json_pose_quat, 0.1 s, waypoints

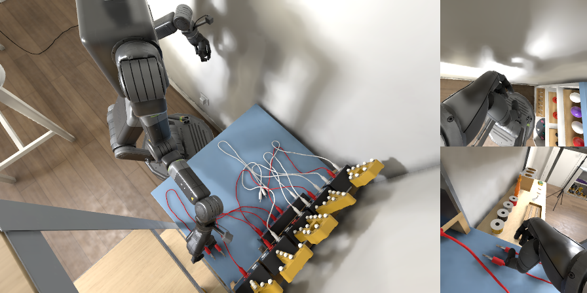R 31 -679 48, 19 -38 -91, -89 -45 0, 13, tips 17 27 106, 17 67 108, 6 44 74, -10 40 66, -22 39 59. L 260 114 110, 3 -64 -77, -54 -66 53, 8, tips 18 -31 106, 18 -63 108, 7 -44 74, -10 -41 66, -21 -39 60. Base. Camera 77 -608 940, 13 33 -94, 95 -30 3
{"right": {"position": [0.031, -0.679, 0.048], "rotation": [0.113, 0.832, -0.511, 0.185], "gripper": 0.013, "thumb": [0.017, 0.027, 0.106], "index": [0.017, 0.067, 0.108], "middle": [0.006, 0.044, 0.074], "ring": [-0.010, 0.040, 0.066], "little": [-0.022, 0.039, 0.059]}, "left": {"position": [0.260, 0.114, 0.110], "rotation": [0.322, 0.904, -0.260, 0.108], "gripper": 0.008, "thumb": [0.018, -0.031, 0.106], "index": [0.018, -0.063, 0.108], "middle": [0.007, -0.044, 0.074], "ring": [-0.010, -0.041, 0.066], "little": [-0.021, -0.039, 0.060]}, "base": [0.000, 0.000, 0.000]}

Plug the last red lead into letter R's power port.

{"right": {"position": [0.030, -0.677, 0.024], "rotation": [0.111, 0.831, -0.512, 0.186], "gripper": 0.014, "thumb": [0.017, 0.026, 0.107], "little": [-0.021, 0.039, 0.059]}, "left": {"position": [0.261, 0.114, 0.110], "rotation": [0.316, 0.907, -0.257, 0.107], "gripper": 0.009, "index": [0.018, -0.064, 0.108], "middle": [0.007, -0.043, 0.074], "ring": [-0.010, -0.040, 0.065]}}
